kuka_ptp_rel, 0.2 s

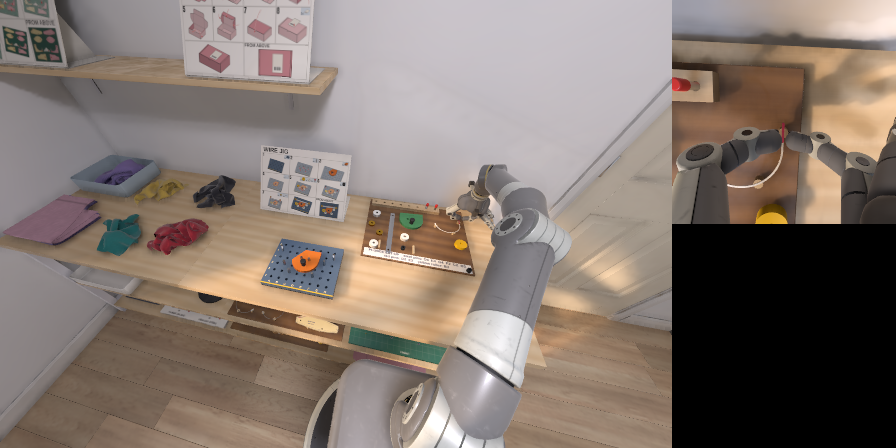R joints 27 66 26 47 -43 67 65, 840 -226 37, 24 -3 -97, -2 -100 2, 3, tips 0 -15 158, 30 125 157, 0 12 160, -30 125 157. Torso joints 648. Base. Camera 19 174 758, 67 15 -72, 21 -98 0

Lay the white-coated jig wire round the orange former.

PTP_REL {A1 -0.05, A2 0.06, A3 -0.18, A4 0.25, A5 0.09, A6 -0.41, A7 0.74}
GRIP(3.2)
